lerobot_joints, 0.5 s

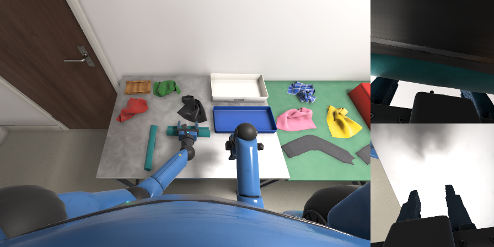R joints 2 -9 117 0 -108 -90, 372 -225 92, 0 0 -100, 100 -2 0, 40. L joints -38 7 62 -81 -34 -85, 572 -16 31, 92 -3 -38, 3 100 0, 88. Torso joints 806. Base. Head 0 60. Camera 98 0 865, 50 0 -87, 0 -100 0
{"right_j1.pos": 1.7, "right_j2.pos": -9.3, "right_j3.pos": 116.7, "right_j4.pos": -0.2, "right_j5.pos": -107.6, "right_j6.pos": -90.4, "right_grip.pos": 42, "left_j1.pos": -38.3, "left_j2.pos": 6.9, "left_j3.pos": 62.3, "left_j4.pos": -80.5, "left_j5.pos": -34.0, "left_j6.pos": -85.4, "left_grip.pos": 94, "t1.pos": 805.9, "forward.pos": 0.0, "left.pos": 0.0, "turn_left.pos": 0.0, "pan.pos": -0.1, "tilt.pos": 60.2}

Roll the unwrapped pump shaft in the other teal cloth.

{"right_j1.pos": 1.7, "right_j2.pos": -9.3, "right_j3.pos": 116.7, "right_j4.pos": -0.2, "right_j5.pos": -107.5, "right_j6.pos": -90.4, "right_grip.pos": 42, "left_j1.pos": -41.6, "left_j2.pos": 1.9, "left_j3.pos": 69.6, "left_j4.pos": -77.3, "left_j5.pos": -37.5, "left_j6.pos": -88.1, "left_grip.pos": 94, "t1.pos": 806.0, "forward.pos": 0.0, "left.pos": 0.0, "turn_left.pos": 0.0, "pan.pos": -0.1, "tilt.pos": 60.2}
